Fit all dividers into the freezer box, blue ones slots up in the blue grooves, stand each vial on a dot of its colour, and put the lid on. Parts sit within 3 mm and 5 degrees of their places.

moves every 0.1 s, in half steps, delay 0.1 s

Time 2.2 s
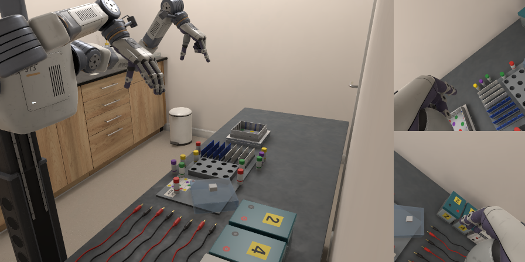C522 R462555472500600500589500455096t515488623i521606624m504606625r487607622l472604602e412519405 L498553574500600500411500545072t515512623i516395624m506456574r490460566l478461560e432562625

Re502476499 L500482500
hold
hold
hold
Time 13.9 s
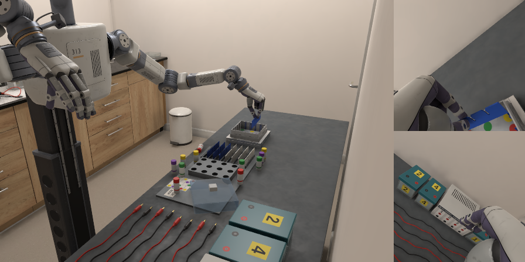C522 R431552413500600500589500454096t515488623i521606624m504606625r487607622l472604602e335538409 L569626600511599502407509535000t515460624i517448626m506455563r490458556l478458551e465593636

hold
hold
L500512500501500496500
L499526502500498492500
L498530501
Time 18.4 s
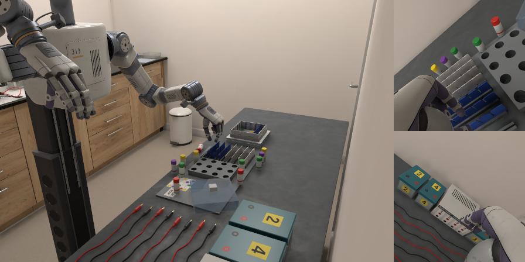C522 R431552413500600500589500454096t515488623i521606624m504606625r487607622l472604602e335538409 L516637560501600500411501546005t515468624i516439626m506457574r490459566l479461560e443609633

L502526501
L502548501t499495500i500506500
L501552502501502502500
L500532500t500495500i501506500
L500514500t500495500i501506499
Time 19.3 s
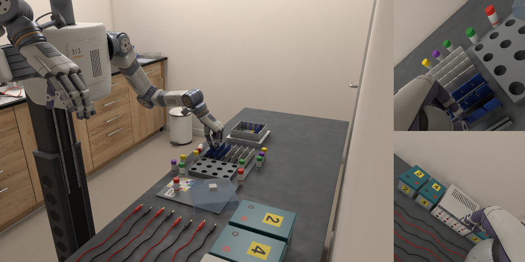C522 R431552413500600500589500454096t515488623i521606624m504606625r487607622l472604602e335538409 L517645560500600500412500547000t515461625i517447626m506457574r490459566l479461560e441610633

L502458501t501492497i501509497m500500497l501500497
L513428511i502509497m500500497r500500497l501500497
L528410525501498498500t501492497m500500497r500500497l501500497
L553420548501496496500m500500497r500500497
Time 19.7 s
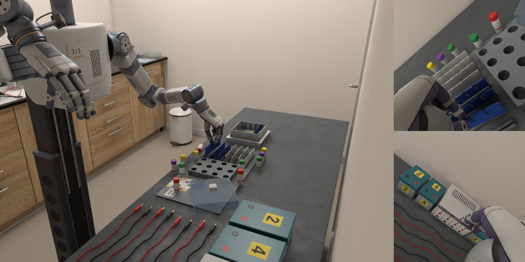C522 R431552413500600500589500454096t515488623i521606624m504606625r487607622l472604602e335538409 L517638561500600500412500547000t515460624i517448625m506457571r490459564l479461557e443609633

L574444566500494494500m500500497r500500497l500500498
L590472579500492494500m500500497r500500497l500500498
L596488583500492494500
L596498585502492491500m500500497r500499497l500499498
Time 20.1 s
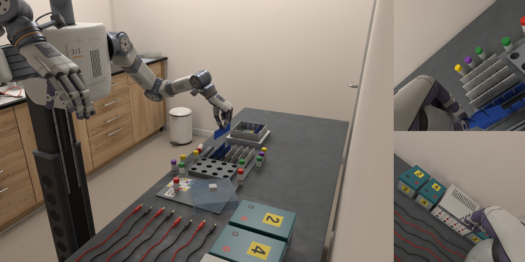C522 R431552413500600500589500454096t515488623i521606624m504606625r487607622l472604602e335538409 L529626572503600500410503544000t515460624i517448625m506456568r490460560l479461554e450602638

L594500586502492491500
L594500584502492491500m500500497l500499498
L593500582502492491500m500499498r499499498
L585502576502494491500
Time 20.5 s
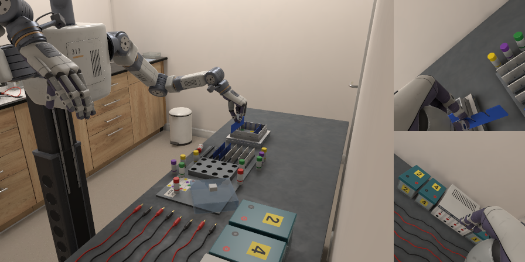C522 R431552413500600500589500454096t515488623i521606624m504606625r487607622l472604602e335538409 L548626588508600502408507539000t515460624i517448625m506456565r491459558l479460552e454597641

L575506568502494493500
L555510549501496496500m500499499r500499499l500499499
L536510532
L516508514
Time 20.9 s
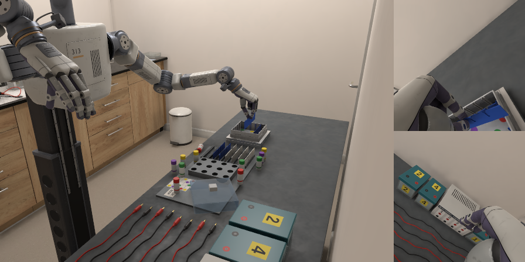C522 R431552413500600500589500454096t515488623i521606624m504606625r487607622l472604602e335538409 L562627601512599503407510535000t515460624i517448625m506455563r490458556l478459551e459594640

hold
hold
hold
L499502498499492498500
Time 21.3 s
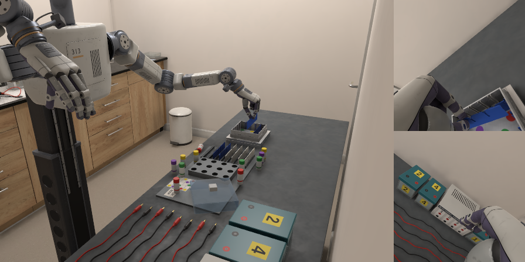C522 R431552413500600500589500454096t515488623i521606624m504606625r487607622l472604602e335538409 L564628603512599503407511535000t515460624i517448625m506455563r490457556l478459550e460594639

L499506498500486500500
L499510498500488500500
L499512498
L500516500500498500500t502492498
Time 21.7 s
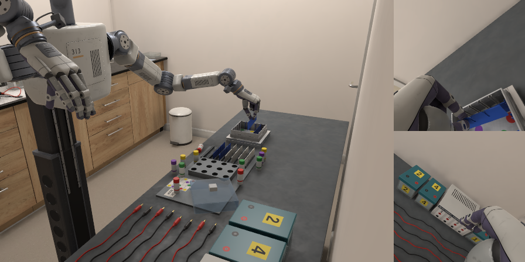C522 R431552413500600500589500454096t515488623i521606624m504606625r487607622l472604602e335538409 L565629603513599504405511529000t515460624i517448625m506455563r490457556l478459550e460595638

L500516500
L499512498
L499506496498500501500
L499506498493500504500
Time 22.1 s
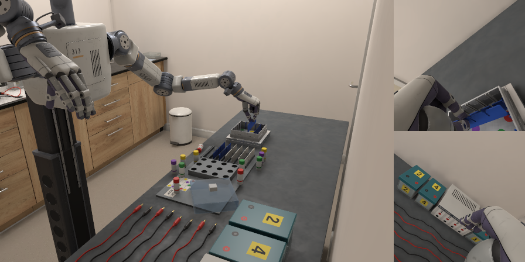C522 R431552413500600500589500454096t515488623i521606624m504606625r487607622l472604602e335538409 L564631603512599503405511529000t515460624i517448625m506455563r490457556l478459550e459596638

L501508502490500507500
L501512504489500505500
L501514504493500504500
L501510502
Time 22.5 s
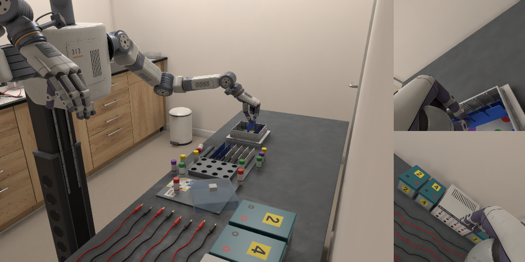C522 R431552413500600500589500454096t515488623i521606624m504606625r487607622l472604602e335538409 L564633603509600498405510528000t515460624i517448625m506455563r490457556l478459550e460596637

hold
hold
hold
L500510500
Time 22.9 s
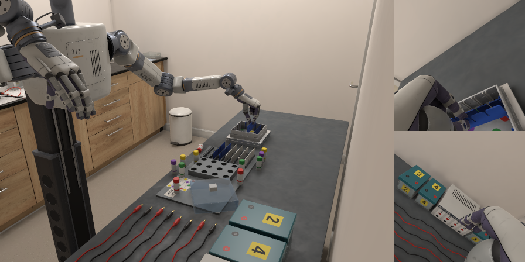C522 R431552413500600500589500454096t515488623i521606624m504606625r487607622l472604602e335538409 L564634603508600497404509528000t515460624i517448625m506455563r490457556l478459550e460597637

L500520500
L501532502
L501536502
L501532502
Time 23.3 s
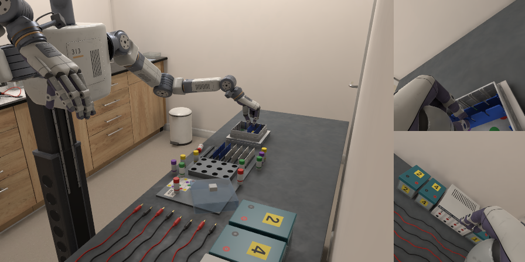C522 R431552413500600500589500454096t515488623i521606624m504606625r487607622l472604602e335538409 L565638603508600497404509528000t515460624i517448625m506455563r490457556l478459550e459597636

L500522500t502494498i500506498
L502510499t501498499i500502499
Lt500501500i500499500
L502496499t500503500i500497500
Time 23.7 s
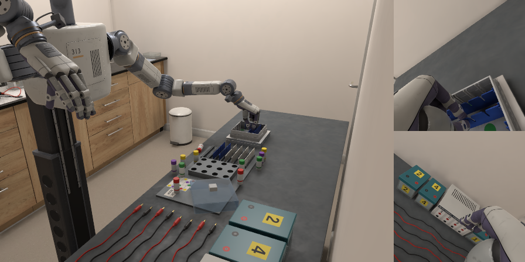C522 R431552413500600500589500454096t515488623i521606624m504606625r487607622l472604602e335538409 L565642603508600497404509528000t515461624i517448625m506455563r490457556l478459550e459599635

L502494499t500505500i500495500
L502480499t500507500i499492500m500501505r500500503l501502502
L496468493500502500500t500504500i499494500m500501504r500501503l500502505
L474460472501504502500m500501507r500502507l500501504
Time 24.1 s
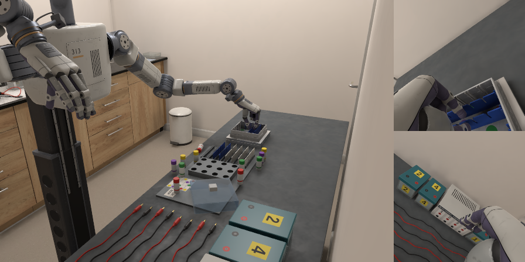C522 R431552413500600500589500454096t515488623i521606624m504606625r487607622l472604602e335538409 L565640603509600497404509528003t515466624i517441625m506455565r490458557l479460552e459598635

L450462447501508504500i499499500m500500503r500501504l500501506
L432474428501510504500m500502505
L426484419503510503500m500501504r500500502l501500504
L421496416504510505500r500500502l501500502
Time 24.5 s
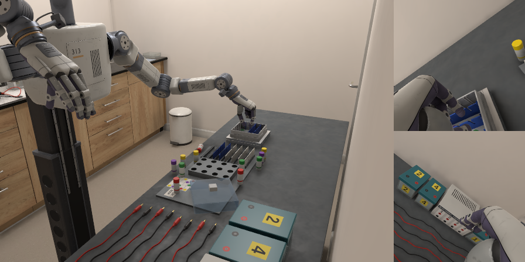C522 R431552413500600500589500454096t515488623i521606624m504606625r487607622l472604602e335538409 L556633593507600497406507533004t515467624i516439625m506457571r490459562l478461558e457598637

L420500414502510506500m500500502r500500502
L420502414502510506500m500499502r500500502
L420502414502510506500
L423502416502510506500
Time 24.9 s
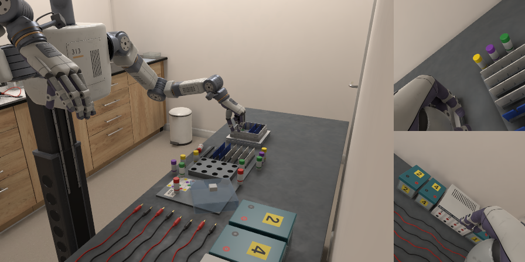C522 R431552413500600500589500454096t515488623i521606624m504606625r487607622l472604602e335538409 L541633577504600499408504539004t515467624i516439625m506457574r490459565l479461559e452602636

L425504417502510506500r500501501e487528468
L432508426501510504500
L443510437503508503500
L462516459
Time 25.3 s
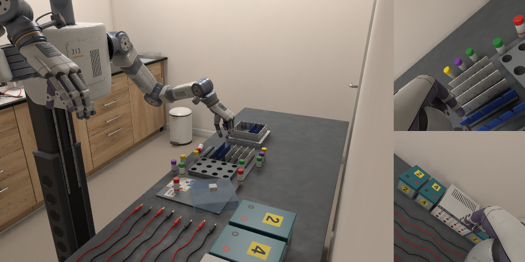C522 R431552413500600500589500454096t515488623i521606624m504606625r487607622l472604602e335538409 L527634561501600500411501545004t515467624i516439625m506456574r490460566l479461559e450607631

L477516475501502502500
L491512490
hold
hold
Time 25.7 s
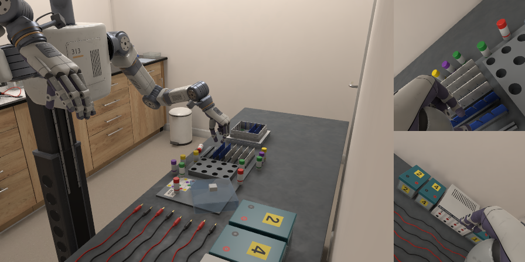C522 R431552413500600500589500454096t515488623i521606624m504606625r487607622l472604602e335538409 L523637557500600500411500546004t515467624i516439625m506456574r490460566l479461559e448610628

L500500500
hold
L500514500
L500538500
L500550500t500495500i500505500
L500540500
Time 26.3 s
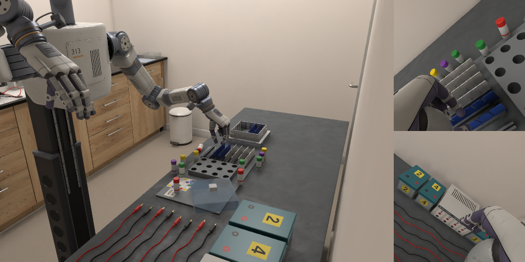C522 R431552413500600500589500454096t515488623i521606624m504606625r487607622l472604602e335538409 L523639557500600500411500546004t515467624i516439625m506456574r490460566l479461559e447610628

L500522500t500495500i501505500
Lt500495500i501505500
Lt500496500i501505500
Lt500495500
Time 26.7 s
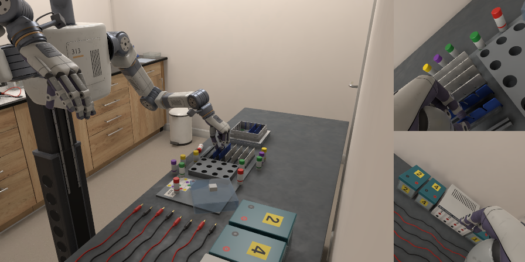C522 R431552413500600500589500454096t515488623i521606624m504606625r487607622l472604602e335538409 L523645557500600500411500546000t515462624i516445626m506456574r490460566l479461559e445611628

L500490500t500497499i500504499m500500499
L500472500t501493497i501508497m500500497r500499498l500499498
L506446507t501492496i502509496r500500497l501500497
L513420517t501490497i502510497m500500497
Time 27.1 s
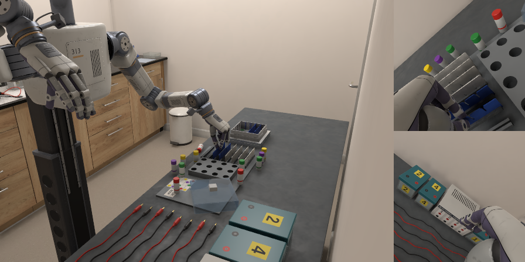C522 R431552413500600500589500454096t515488623i521606624m504606625r487607622l472604602e335538409 L522643557500600500411500546000t515460625i516447626m506456573r490460565l479461559e446611628

L529414538499498498500m500500497r500500497l501500497
L547430564501496496500m500500497r500500497
L563456584500494494500m500500497l500500498
L572478596502492493500m500500497r500500497l500500498
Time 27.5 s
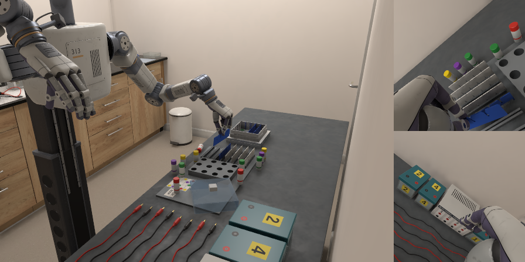C522 R431552413500600500589500454096t515488623i521606624m504606625r487607622l472604602e335538409 L527629563502600500411501545000t515460625i517448626m506456569r490460561l479461555e451606632

L573492600502492493500
L575498599502492493500m500500497r500499497l500499498
L573500600502492491500
L573500598502492491500m500500497l500499498
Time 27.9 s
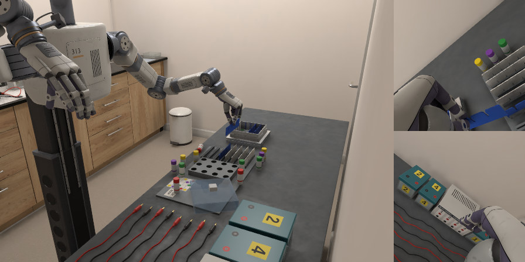C522 R431552413500600500589500454096t515488623i521606624m504606625r487607622l472604602e335538409 L541626582506600502409505540000t515460625i517448626m507456566r491460559l479460553e452600639

L570502595502492491500m500499498r499499499
L562504582500492494500
L549508565501494496500
L533510545t502490497r500499499l500499499
